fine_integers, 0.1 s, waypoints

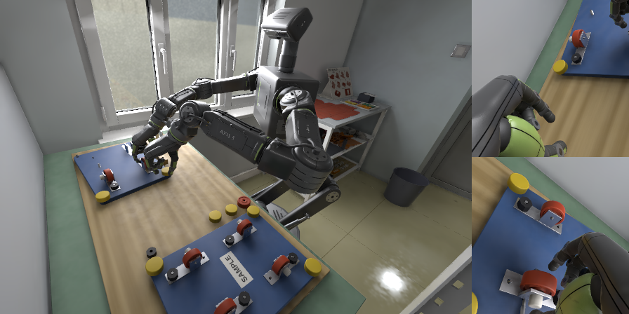R 587 92 74, 0 0 -100, 90 43 0, 35, tips 15 12 125, 16 81 125, 6 44 74, -10 40 66, -22 39 59. L 477 333 176, 0 0 -100, -99 16 0, 14, tips 15 -26 124, 15 -67 125, 6 -43 74, -9 -40 66, -21 -39 59. Base. Camera 364 882 565, -16 -84 -52, -99 14 8
58725,9215,7364,16746,26532,16,3510,1520,1222,12470,1551,8098,12496,614,4365,7428,-999,3979,6583,-2171,3906,5933,47653,33260,17603,20305,-23971,48,1398,1463,-2647,12409,1488,-6744,12515,644,-4345,7434,-948,-4022,6554,-2112,-3913,5916,0,0,0

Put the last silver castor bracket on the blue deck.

58685,9174,8272,16745,26543,16,3605,1545,1241,12377,1558,8078,12495,617,4317,7415,-1009,3990,6503,-2152,3909,5943,47640,33247,17617,20306,-23972,49,1426,1395,-2623,12401,1422,-6864,12479,630,-4351,7443,-950,-4023,6561,-2136,-3914,6006,-53,79,3
